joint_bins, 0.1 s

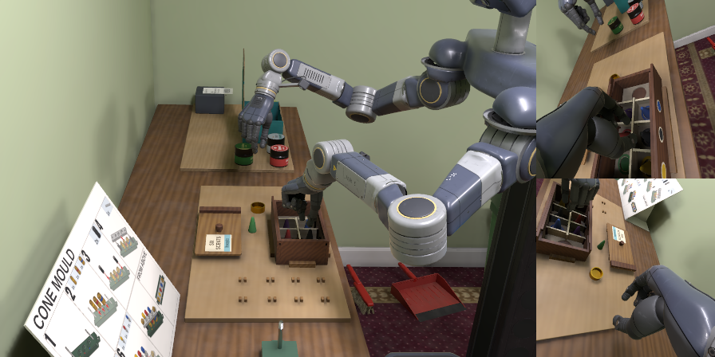R joints 54 68 -56 74 86 -89 -48, 540 -289 148, 0 0 -100, 50 87 0, 15, tips 15 25 125, 15 68 126, 6 44 74, -10 40 66, -22 39 59. L joints 36 77 -93 103 76 -53 5, 436 4 85, -3 -1 -100, -45 89 0, 7, tips 15 -31 124, 16 -62 125, 7 -44 74, -10 -41 65, -22 -41 58. Torso joints 510. Base. Camera 602 1225 755, -5 -91 -42, -100 4 4

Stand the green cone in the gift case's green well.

128 128 128 128 128 128 128 41 128 128 128 128 128 128 128 128 128 128 128 128 128 128 128 115 136 128 121 115 126 143 19 128 128 128 128 128 128 128 128 128 128 128 128 128 128 128 128 128 128 128
